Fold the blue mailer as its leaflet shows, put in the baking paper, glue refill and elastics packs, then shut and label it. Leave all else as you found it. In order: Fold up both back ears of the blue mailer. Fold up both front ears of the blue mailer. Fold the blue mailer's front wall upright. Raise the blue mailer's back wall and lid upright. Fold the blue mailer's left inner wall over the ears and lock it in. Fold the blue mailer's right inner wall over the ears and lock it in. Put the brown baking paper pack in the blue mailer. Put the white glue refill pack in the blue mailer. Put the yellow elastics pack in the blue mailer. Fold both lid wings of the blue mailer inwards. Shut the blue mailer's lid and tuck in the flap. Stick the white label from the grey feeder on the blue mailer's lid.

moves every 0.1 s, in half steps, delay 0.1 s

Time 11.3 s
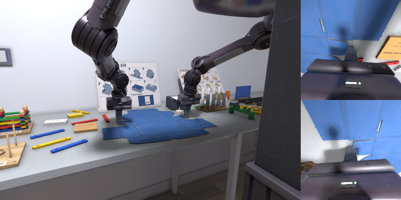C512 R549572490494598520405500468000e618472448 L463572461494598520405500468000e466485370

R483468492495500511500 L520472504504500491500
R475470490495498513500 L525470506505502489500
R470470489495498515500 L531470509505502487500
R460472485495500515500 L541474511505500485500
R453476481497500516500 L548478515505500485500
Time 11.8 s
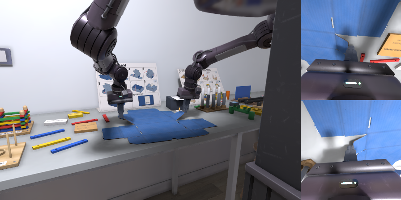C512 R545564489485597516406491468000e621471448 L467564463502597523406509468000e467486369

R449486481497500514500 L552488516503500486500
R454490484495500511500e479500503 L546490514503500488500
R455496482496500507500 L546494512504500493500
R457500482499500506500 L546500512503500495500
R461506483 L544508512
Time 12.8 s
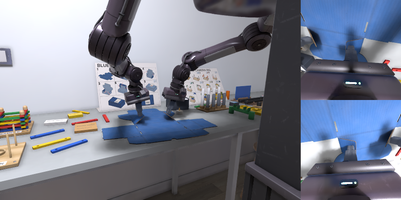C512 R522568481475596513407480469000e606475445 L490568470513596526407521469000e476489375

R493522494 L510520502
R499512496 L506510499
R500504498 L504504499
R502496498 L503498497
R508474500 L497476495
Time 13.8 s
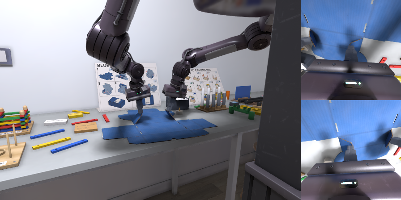C512 R527559478478596515407483468000e616473446 L488559465509596525407517469000e473490367

R580502415502500490500 L489502385498500510500
R591510424503500488500 L474508386495500511500
R596516435505500489500e569496483 L463516389495500511500
R599520440505500489500e569490483 L458520394495500511500
R595522443503500488500e562490479 L461522399495500511500
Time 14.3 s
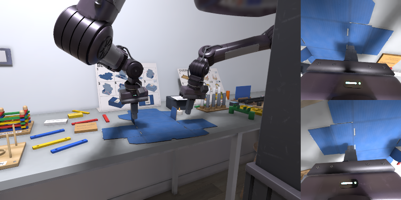C512 R551561457487597518405494468000e637474441 L482561434499597522405507468000e465484340

R582526442502500490500e552492479 L469526407496500509500
R556532449501500494500e534496483 L485532427499500506500
R531534462 L499534449
R515522481500500498500 L504522474500500502500
hold
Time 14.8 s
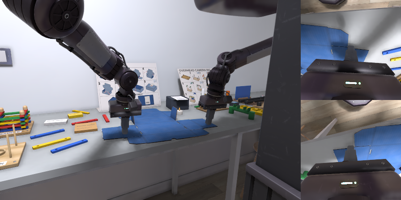C512 R567569445493598520405500468000e645473436 L477569414493598520405500468000e459476328

hold
hold
R499512496 L500512500
R497524493500502502500 L498524500500502498500
R499524496 L500522500
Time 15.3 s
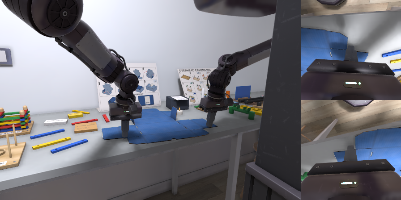C512 R566571444494598520405500468000e644474436 L477572415493598520405500468000e460477329

R500516500 L500514500
R500510498 L502510500
R498508498 L504508499
R493504496 L510504500
R485502495 L516500502
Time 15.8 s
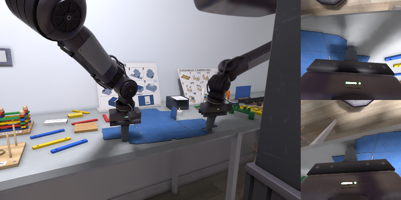C512 R566575444494598520405500469000e643475436 L476575415494598520405500469000e461478330

L516500502
R491500496 L506498501
R491494496 L506494501
R491486496 L506486501
R490478498499500506500 L510478500
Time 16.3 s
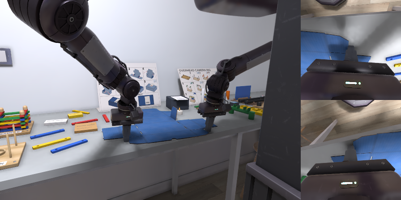C512 R565575444495598520405501469000e642476435 L478574416493598520405500469000e461478330

R491474496498500508500 L513476499501500494500
R489472493498500510500 L516474502502500490500
R483470492498500510500 L520472504505502489500
R475470490495500513500e505490507 L525470506505502487500
R470470489495500515500 L533470507503500486500
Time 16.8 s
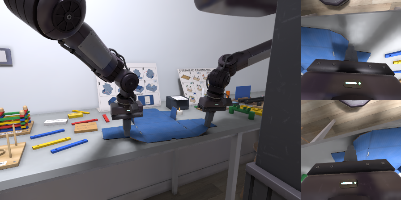C512 R563568443489598518405495469000e645473436 L479568416498598522405505469000e460477328

R460472485495500515500 L541474511503500484500
R452476483497500516500 L548478513505500485500e505506503
R450484485497500514500 L548488513505500487500
R454488486497500512500 L548490515505500489500
R456496484498500510500 L548496513504500493500
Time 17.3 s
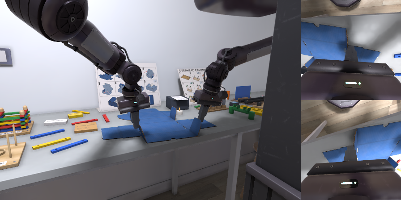C512 R552562440477596514406483470000e643474436 L490562420510596525406518470000e463479329

R459502483 L546500512501500496500
R460508485 L544506512501500496500
R462514485500500502500e462514504 L540514513
R466522486 L535522508
R470526489 L531528509
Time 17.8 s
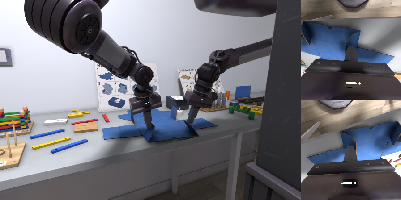C512 R541564436474596513407479470000e634479436 L502564423514596526407521470000e468484332

R477530491 L525530506
R485530493 L520530502
R493522496 L512522501
R497512497 L506512499
R500506498 L502504500
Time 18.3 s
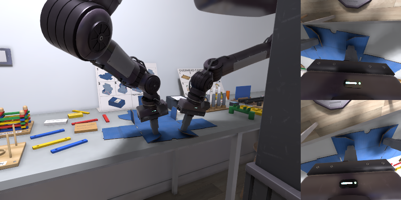C512 R536571434474596513407479470000e629482435 L507571425514596526407521470000e471486334

R502498498 L500496498
R508474500 L495474497500500502500
R516450503500500498500 L487452495
R521440505501500496500e517488508 L483442492499500504500
R521444505503498495500 L483444492499502506500
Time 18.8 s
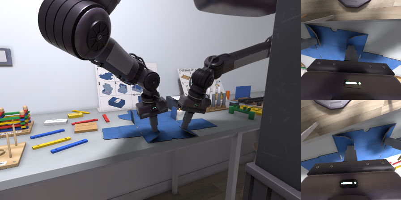C512 R538565435475596513407480470000e633480435 L505565424513596526407520470000e469485332

R518464500505490495500 L491466502501510506500
R515484489506478499500 L505490515501522504500
R516492481510466502500 L515500526503536505500
R522490476514456501500 L521500533503546505500
R524488473514450501500 L521502535505550507500
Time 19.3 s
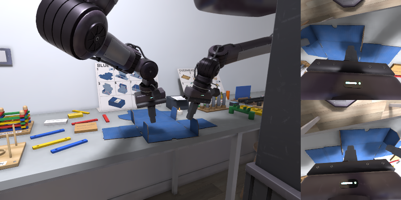C512 R542558433473595515415484450000e638475438 L505559428513596525402516490000e468486339

R525488471514448503500e528462523 L523502536505552507500
R525488471516448503500e526460522 L523502536505554505500
R525492471516450500500 L524504538507554504500
R519502478520452492500 L533510538510552500500
R513512487524456483500 L543514538513550495500
